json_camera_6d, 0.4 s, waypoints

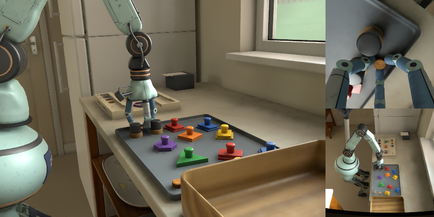R -59 56 975, 5 96 26, -34 -23 91, 21, tips 0 -18 147, 16 9 147, -16 9 146. Base. Camera 321, -5 -96 -26
{"arm": {"position": [-0.059, 0.056, 0.975], "rotation": [-0.938, 0.130, -0.320, -0.342, -0.228, 0.911], "gripper": 0.021, "thumb": [0.000, -0.018, 0.147], "index": [0.016, 0.009, 0.147], "middle": [-0.016, 0.009, 0.146]}, "base": [0.000, 0.000, 0.000]}

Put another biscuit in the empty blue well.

{"arm": {"position": [-0.060, 0.051, 0.974], "rotation": [-0.938, 0.127, -0.321, -0.343, -0.227, 0.912], "gripper": 0.006, "thumb": [0.000, -0.016, 0.145], "index": [0.013, 0.007, 0.145], "middle": [-0.012, 0.007, 0.145]}, "base": [0.000, 0.000, 0.000]}
